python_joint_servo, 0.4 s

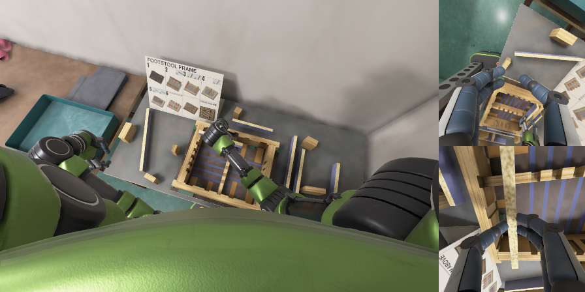R joints -38 1 87 -39 -65 -116, 472 -7 902, 7 -2 -100, -95 29 -8, 10, tips 0 -13 145, 12 14 146, -12 13 147. L joints 52 -14 140 30 -97 141, 303 419 1114, 0 0 -100, 100 3 0, 24, tips 0 21 146, 12 -20 146, -12 -20 146. Torso joints 799. Base. Head 0 69. Camera 88 1 1778, 36 0 -93, 0 -100 0
right.servo_j([-0.660, 0.025, 1.517, -0.681, -1.131, -2.019])
right.gripper.move(0.010)
right.move_thumb(0.000, -0.013, 0.145)
right.move_index(0.012, 0.014, 0.146)
right.move_middle(-0.012, 0.013, 0.147)
left.servo_j([0.913, -0.241, 2.439, 0.525, -1.687, 2.461])
left.gripper.move(0.024)
left.move_thumb(0.000, 0.021, 0.146)
left.move_index(0.012, -0.020, 0.146)
left.move_middle(-0.012, -0.020, 0.146)
torso.move(0.799)
base.move(0.000, 0.000, 0.000)
head.move(-0.002, 1.201)

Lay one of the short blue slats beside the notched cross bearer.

right.servo_j([-0.585, 0.080, 1.481, -0.522, -1.165, -2.150])
right.gripper.move(0.000)
right.move_thumb(0.000, 0.008, 0.135)
right.move_index(0.012, -0.005, 0.137)
right.move_middle(-0.012, -0.007, 0.137)
left.servo_j([0.916, -0.243, 2.441, 0.527, -1.688, 2.458])
